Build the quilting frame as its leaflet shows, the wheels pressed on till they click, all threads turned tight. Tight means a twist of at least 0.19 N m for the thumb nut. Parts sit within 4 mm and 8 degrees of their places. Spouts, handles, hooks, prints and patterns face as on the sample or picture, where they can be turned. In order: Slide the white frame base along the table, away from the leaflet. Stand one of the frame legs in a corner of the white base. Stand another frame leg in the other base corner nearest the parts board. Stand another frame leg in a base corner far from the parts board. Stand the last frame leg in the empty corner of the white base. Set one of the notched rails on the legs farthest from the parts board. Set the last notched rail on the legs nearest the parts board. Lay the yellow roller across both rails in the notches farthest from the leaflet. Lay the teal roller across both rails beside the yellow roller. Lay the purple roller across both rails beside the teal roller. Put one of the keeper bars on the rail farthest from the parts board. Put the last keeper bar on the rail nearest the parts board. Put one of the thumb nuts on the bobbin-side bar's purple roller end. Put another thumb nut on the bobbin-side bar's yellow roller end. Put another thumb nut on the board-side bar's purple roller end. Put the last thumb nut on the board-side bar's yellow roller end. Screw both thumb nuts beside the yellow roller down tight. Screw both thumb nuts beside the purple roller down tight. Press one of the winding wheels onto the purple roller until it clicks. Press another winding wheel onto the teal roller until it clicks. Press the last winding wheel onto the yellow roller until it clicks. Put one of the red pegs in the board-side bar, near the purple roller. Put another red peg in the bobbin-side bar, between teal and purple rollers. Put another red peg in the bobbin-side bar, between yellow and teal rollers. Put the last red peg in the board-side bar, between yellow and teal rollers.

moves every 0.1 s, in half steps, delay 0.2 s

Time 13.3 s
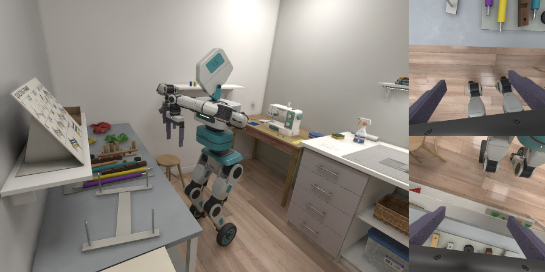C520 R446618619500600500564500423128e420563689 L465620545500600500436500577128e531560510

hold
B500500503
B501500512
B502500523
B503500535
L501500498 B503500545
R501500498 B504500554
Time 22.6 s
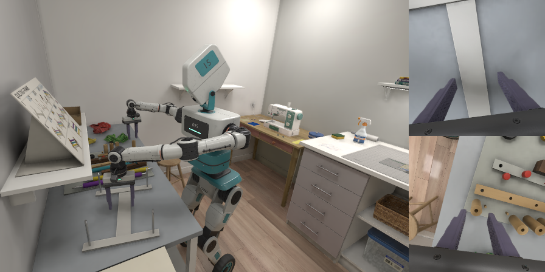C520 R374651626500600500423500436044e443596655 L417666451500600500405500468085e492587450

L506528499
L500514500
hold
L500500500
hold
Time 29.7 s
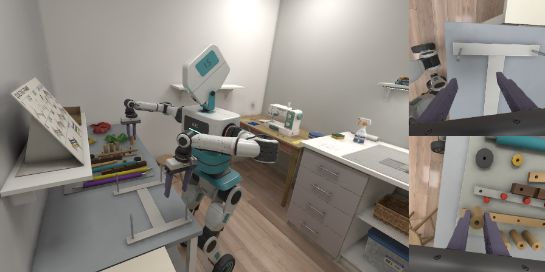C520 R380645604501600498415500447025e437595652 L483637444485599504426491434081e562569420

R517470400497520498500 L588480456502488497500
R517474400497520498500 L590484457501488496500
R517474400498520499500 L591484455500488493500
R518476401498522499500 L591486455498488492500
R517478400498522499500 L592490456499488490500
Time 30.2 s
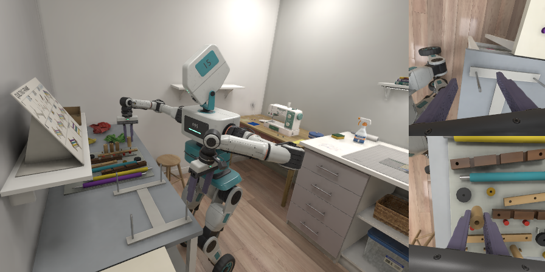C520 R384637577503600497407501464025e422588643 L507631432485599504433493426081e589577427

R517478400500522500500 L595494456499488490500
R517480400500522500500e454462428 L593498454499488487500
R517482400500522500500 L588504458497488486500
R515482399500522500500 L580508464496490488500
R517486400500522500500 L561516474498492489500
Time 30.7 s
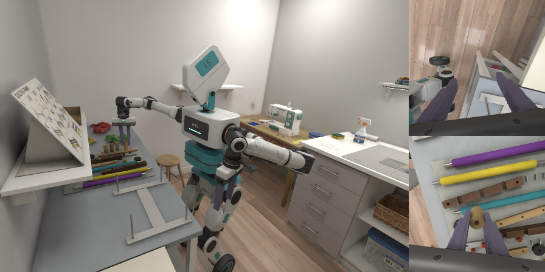C520 R389631549502600497401502484025e407580624 L532630420493600502442498419081e605586436

R517486400500522500500 L539520481498494492500
R515488399500522500500 L519514489499498494500
R515490399499522502500e488472407 L507506497
R517492400499522502500e496472406 Le496504499
R517494400499520502500
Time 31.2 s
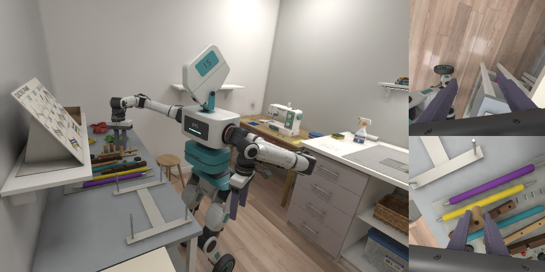C520 R393627521502600498400502505025e399571599 L545633414500600500446500416081e610590441

R514500404502518501500
R513504412502516501500
R511508433501512503500
R508510452499510502500
R502508475
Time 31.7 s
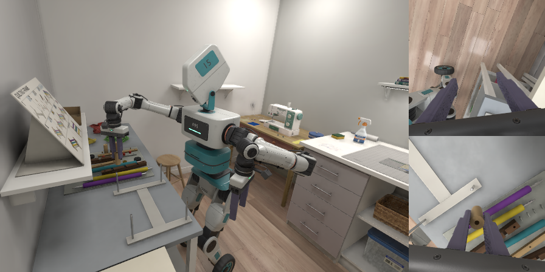C520 R398627496501600500403501523025e400566572 L545633415500600500446500416081e610591441

R500504493
hold
hold
R503502488
R507506476
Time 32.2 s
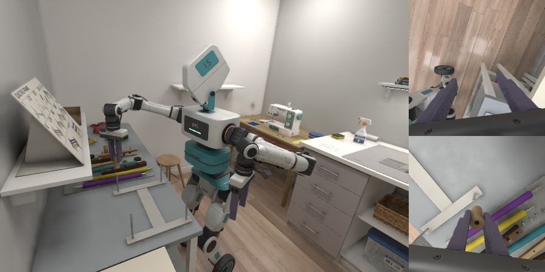C520 R398629491501600499403501526025e401567566 L544633415500600500446500416081e610591441

R507508471501500503500
R506506477
R503510488
R501514496
R500516500
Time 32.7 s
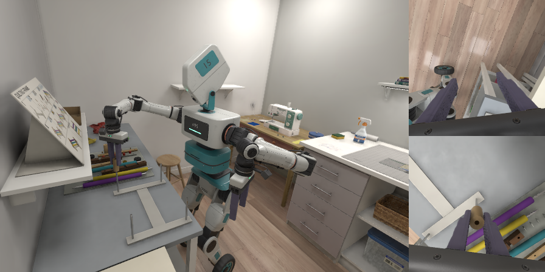C520 R400630485500600500403500526025e402567561 L545633415500600500446500416081e610591441

R500512500
R500506500
R500502500
hold
hold
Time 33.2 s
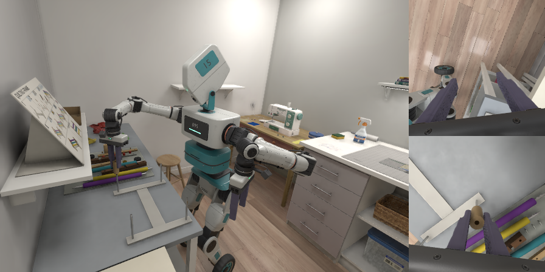C520 R400633485500600500403500526025e402569560 L544633415500600500446500416081e610591441

R500508500
R500514500501500498500
R500516500
R500514500
R500510500
hold
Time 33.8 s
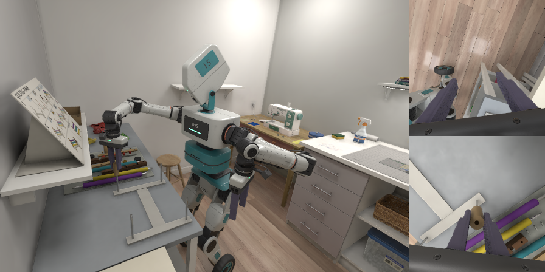C520 R400636485500600500403500526025e402570560 L544633415500600500446500416081e610591441

hold
hold
R500518500
R500538500
R500554500
R500562500
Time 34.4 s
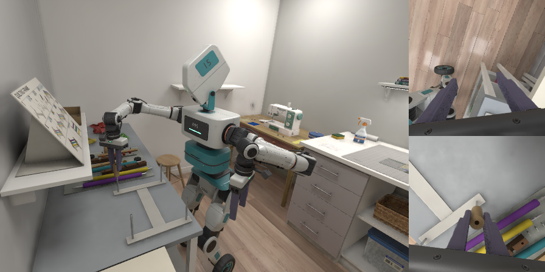C520 R400638485500600500403500526025e401571560 L545633415500600500446500416081e610591441

R500564500
R500562500
R500552500
R501540498e499514497
R500530500e500506500
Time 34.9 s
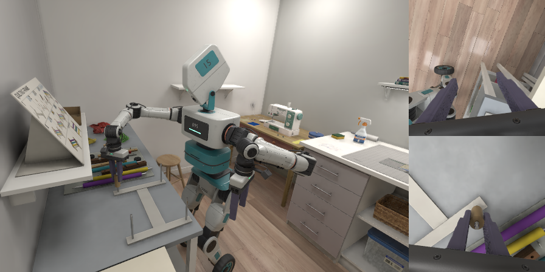C520 R400655485500600500403500526025e400579560 L544633415500600500446500416081e610591441

R500522500 L500500500
R502512501
hold
R500500500
hold
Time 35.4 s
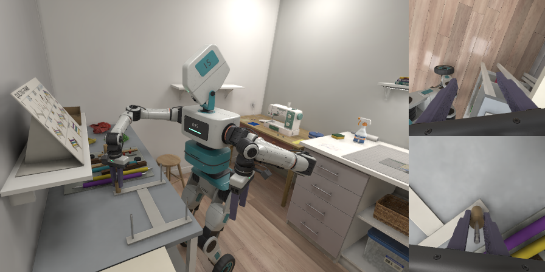C520 R400662485500600500403500526025e400582559 L544633415500600500446500416081e610591441

R500500500500500500519
hold
hold
hold
hold
hold
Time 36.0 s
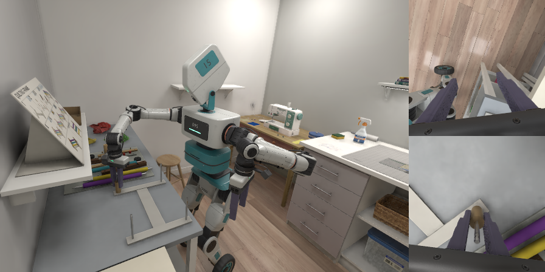C520 R400662485500600500403500526031e400582559 L544633415500600500446500416081e610591441

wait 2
R500470500
R500438500
R500412500
R499402504
R490408525
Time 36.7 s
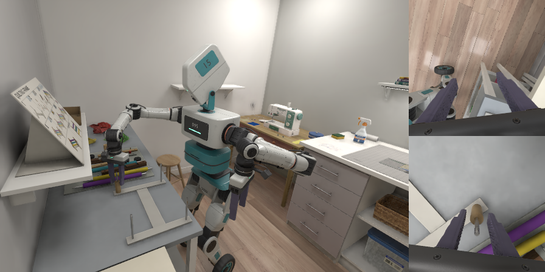C520 R400656485500600500403500526044e400579560 L544633415500600500446500416081e610591441

R478424550
R469446575498502499500
R463466591499502497500
R460478599
R459484600501502498500e498496593
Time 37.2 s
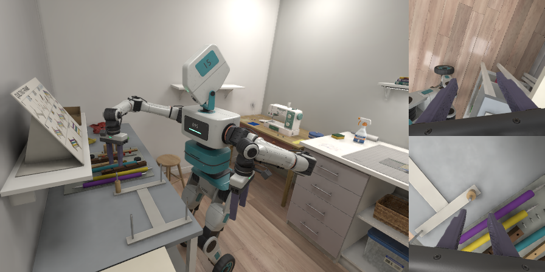C520 R396634495500600499404500527044e399569571 L544633415500600500446500416081e610591441

R459490600
R461494601501502498500
R459498600
R459500600503502499500
R459504600502504501500
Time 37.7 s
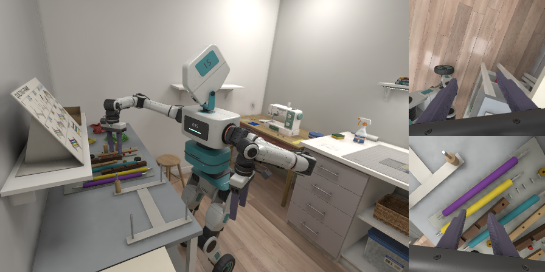C520 R385630523502600498404502528044e399571597 L544633415500600500446500416081e610591441

R459506600
R459508600501502498500
R459510600501502498500
R459512600502502501500
R461514601502502501500
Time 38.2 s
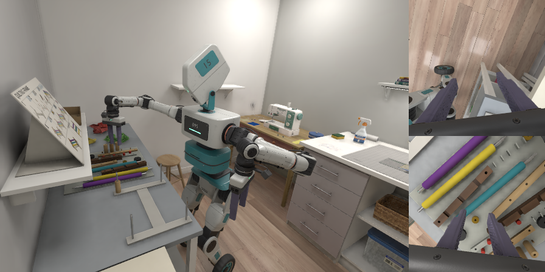C520 R374631551502600498405502530044e404577618 L544633415500600500446500416081e610591441

R460516599502502501500
R458518597502502501500
R460522599502502501500
R460524599502502501500
R461528597502502501500
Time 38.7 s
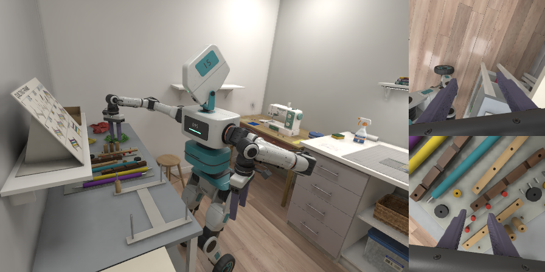C520 R362635578502600498405502532044e412583632 L544633415500600500446500416081e610591441

R461532594502502501500
R462538588502502501500
R469542578502502501500
R478544555502502504500
R487538534
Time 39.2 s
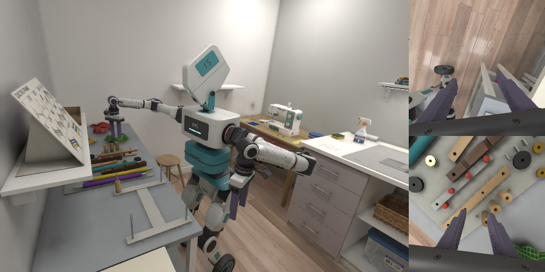C520 R352643605502600499406502533044e418586638 L544633415500600500446500416081e610591441

R494522516
hold
hold
R498500499
hold
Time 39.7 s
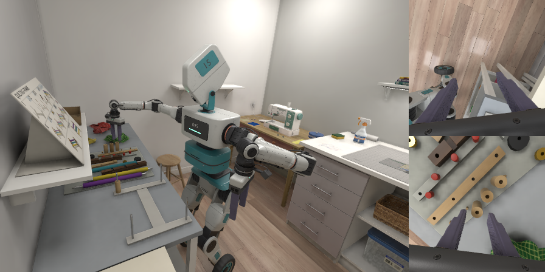C520 R349651613500600500406500534044e419587640 L544633415500600500446500416081e610591441

R500504500
R499520497
R499538497
R499544497
R498542499
R500534500
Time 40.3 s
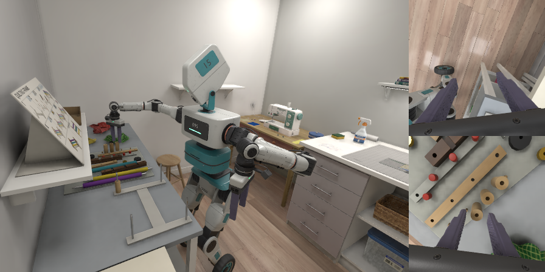C520 R348655613500600500406500534044e419588640 L544633415500600500446500416081e610591441

R500524500500500500500
hold
R500502500
R500500500
hold
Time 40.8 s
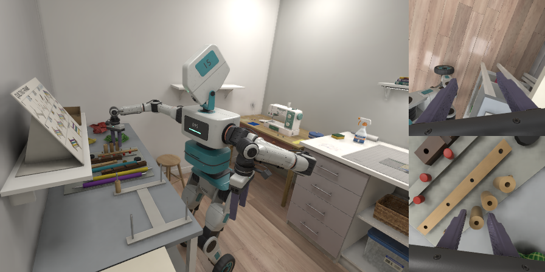C520 R348663613500600500406500534044e418588639 L544633415500600500446500416081e610591441

R500500500500500500472
hold
hold
hold
hold
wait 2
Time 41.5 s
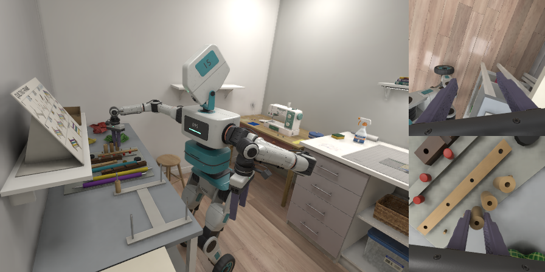C520 R348663613500600500406500534025e418588639 L544633415500600500446500416081e610591441

hold
R503474499
R508448496
R531438480499502497500
R556442460
R571450449499502497500
R575458442498504496500
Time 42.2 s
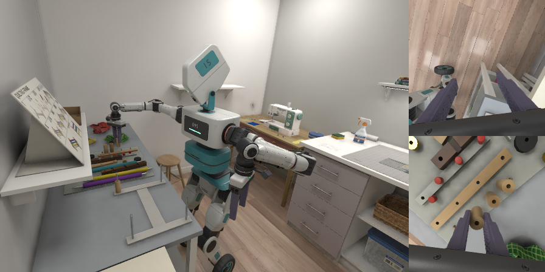C520 R353653609501600499406501535025e420588641 L544633415500600500446500416081e610591441

R577464436
R576470433499502494500
R575474432499504494500
R576474431
R576476431499504497500
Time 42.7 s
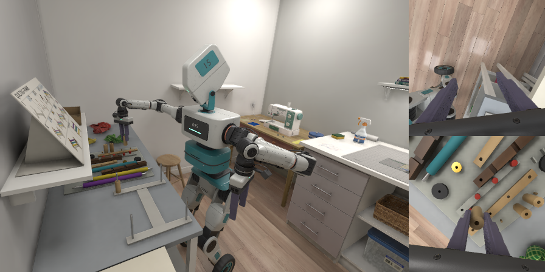C520 R373642593502600499407502537025e425588645 L544633415500600500446500416081e610591441

R575478428499504497500
R575480428498504496500
R575480428
R574482427499504497500
R574484427
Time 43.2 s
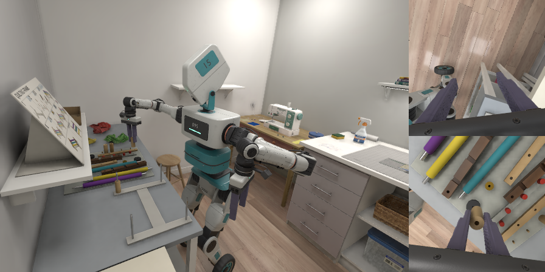C520 R394636574503600499409504541025e422587642 L544633415500600500446500416081e610591441

R572484428498504499500e459478453 Le501500498
R572484428498504499500e460470444
R572486425500504500500e455466431
R572488425500504500500e456466422
R572488425498504499500e462464414
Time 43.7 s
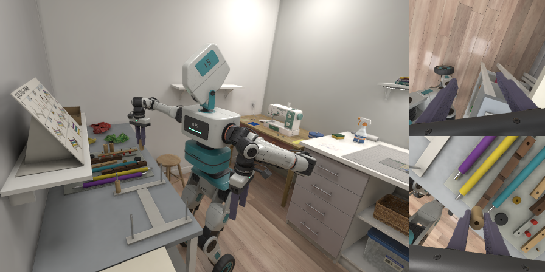C520 R414631554503600499410503544025e411582630 L544633415500600500446500416081e610591441

R572488425500504500500
R572490425500504500500
R570492424499504502500
R565496428499504502500
R559498434499504502500e499468401
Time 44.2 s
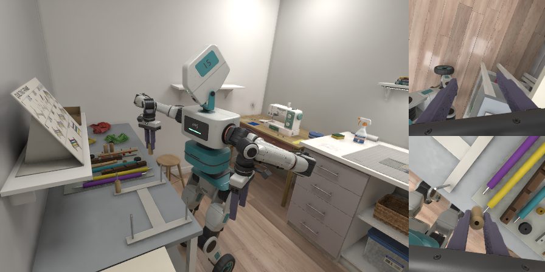C520 R433628534501600500412501547025e400571604 L544633415500600500446500416081e610591441

R547504448e505474424
R535506463500502500500
R518504481
R504502493
R500502500498500499500
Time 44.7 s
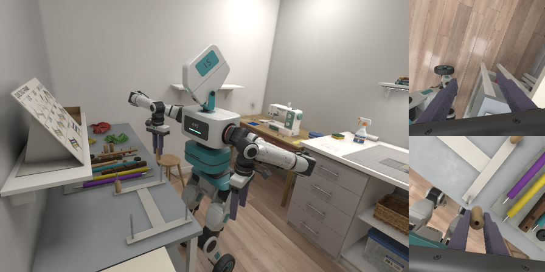C520 R446628519500600501413499550025e400563579 L544633415500600500446500416081e610591441

hold
R501500498
R508502491
R518504483
R520506482
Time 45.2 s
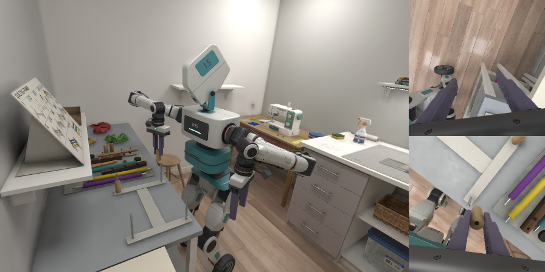C520 R447629519500600500413500550025e400564578 L544633415500600500446500416081e610591441

R517506485
R509510490
R502514497498500499500
R500514500
R500512500
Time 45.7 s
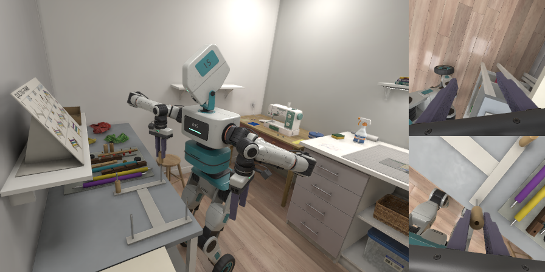C520 R451631515500600500413500550025e401563571 L544633415500600500446500416081e610591441

R500508500
hold
hold
hold
R500506500
R500514500
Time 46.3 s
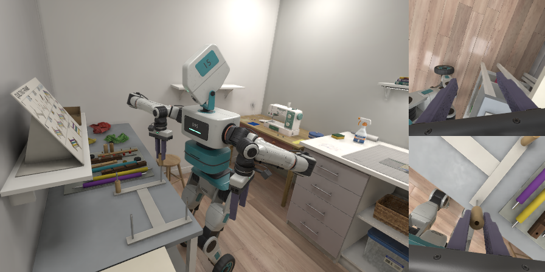C520 R451633515501600499413501550025e400565571 L544633415500600500446500416081e610591441

R500518500
R501516498
hold
R500502500
hold
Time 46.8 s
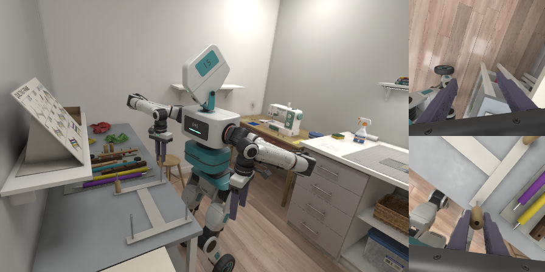C520 R451637515501600500413501550025e400566571 L544633415500600500446500416081e610591441

hold
R500518500
R500538500
R500554500
R500562500
R500564500
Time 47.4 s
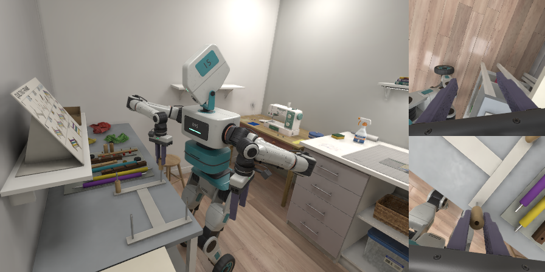C520 R451642515501600500413501550025e399569570 L544633415500600500446500416081e610591441

R500562500e501522488
R500552500e502516489
R500538500499500502500e499522490 Le501494498
R500528500e500518493
R500522500
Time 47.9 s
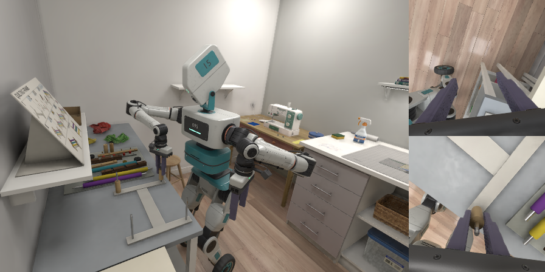C520 R451659515500600500413500550025e399576567 L544633415500600500446500416081e610592441

R498512499
hold
hold
R500500500500500500519
hold
hold
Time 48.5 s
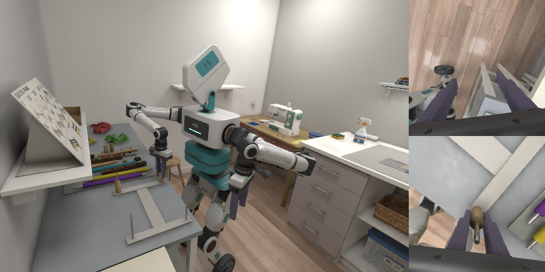C520 R451662515500600499413500550025e398579567 L544633415500600500446500416081e610591441

hold
hold
hold
R500472500
R500442500
R500418500
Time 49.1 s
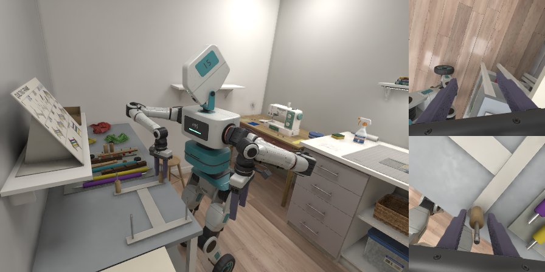C520 R451662515500600499413500550044e398579567 L544633415500600500446500416081e610591441

R497404501
R484404506497502501500
R465414513494502501500
R439438526492502502500
R418462539491504503500
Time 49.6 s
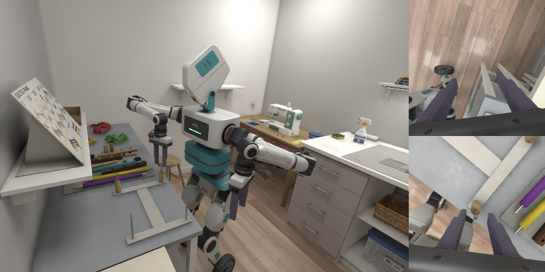C520 R449640515500600498414501550044e399568572 L544633415500600500446500416081e610591441

R408480547489504505500e503514620
R407488548489504505500e512524619
R409494549488504507500e519534614
R409500552489506509500
R410502558489506509500
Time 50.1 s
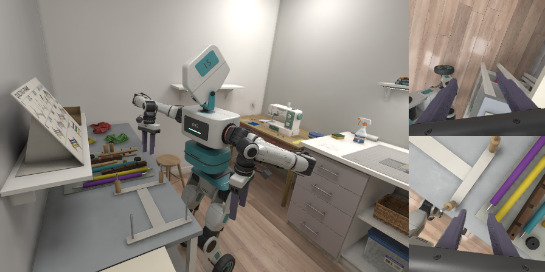C520 R428630526497599488415504553044e400571602 L544633415500600500446500416081e610591441

R412504559489506509500
R412506559488506511500
R414506560487506513500
R414508563487508513500
R418510565487508513500
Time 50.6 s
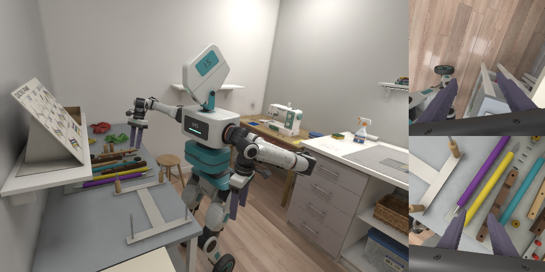C520 R403630541488596477418503557044e411582630 L544633415500600500446500416081e610591441

R419510566486508514500e569534559
R420512569486508514500e567534548
R420512569486510514500e562530540
R423514568484510516500e563524535
R425516572486510517500e559524527
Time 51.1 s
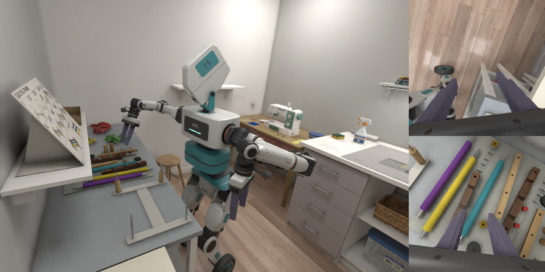C520 R381633560475590465422502562044e430591648 L544633415500600500446500416081e610591441

R426516573486510517500e555524522
R428518575484510516500e548522518
R429520577484510516500e542522514
R430520576484510516500e535524509
R432522575484510516500e530526506
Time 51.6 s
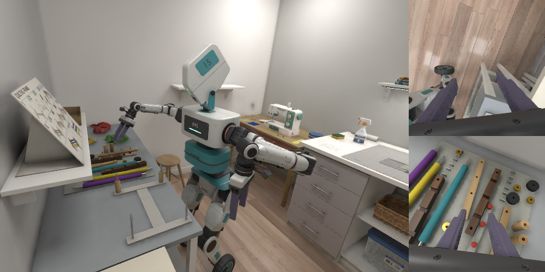C520 R360638580459579455427501569044e445598656 L544633415500600500446500416081e610591441

R437526571486510517500e521526502
R445528564487510515500e511526498
R455530545492508512500e503522495
R466528525494506508500
R482516509497504505500
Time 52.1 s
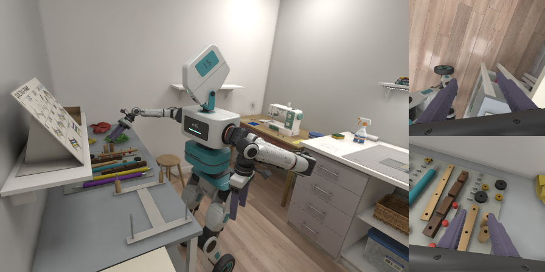C520 R342644600444565449434501575044e452605657 L544633415500600500446500416081e610591441

R496506502
R502500501
hold
hold
hold
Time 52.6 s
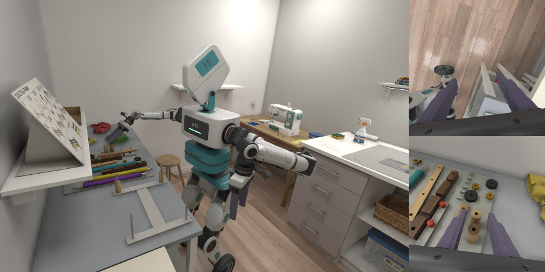C520 R338648603440561449436500577044e451607656 L544633415500600500446500416081e610591441

R491514492
R483530486
R481536485
R484536484
R486532486
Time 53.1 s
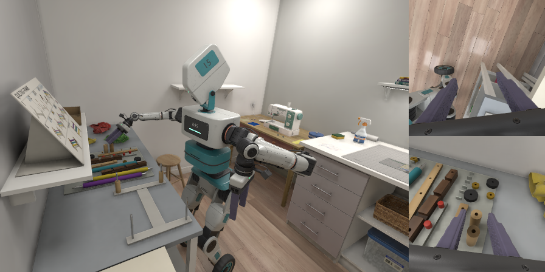C520 R335653601440562449436500577044e449607655 L544633415500600500446500416081e610591441

R486528488e484506492
R488522492
R492516494
hold
R498502499
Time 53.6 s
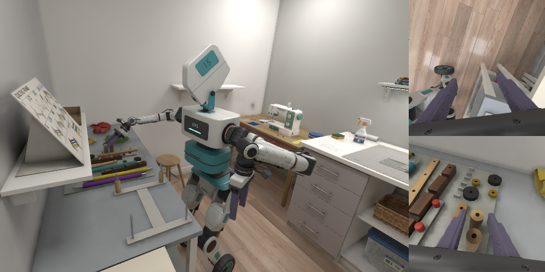C520 R332660598439561449436500577044e444608653 L544633415500600500446500416081e610591441

hold
hold
R500500500500500500471
hold
hold
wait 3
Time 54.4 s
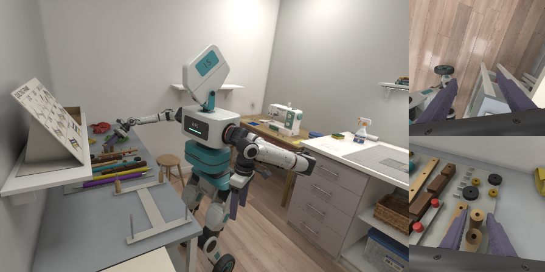C520 R331661598440562449436500577029e443608653 L544633415500600500446500416081e610591441

hold
hold
R501472498
R504442491500498500500
R519432465500494500500e506488506
R533434437500490500500e502490504
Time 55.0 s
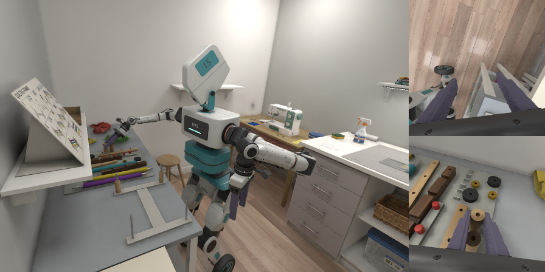C520 R332657597440561449436500577025e444607653 L544633415500600500446500416081e610591441

R541444421499490502500e501488503
R545452412499488502500e494486501
R548460407500488500500e489490498
R549466405498488499500
R548468404497488501500
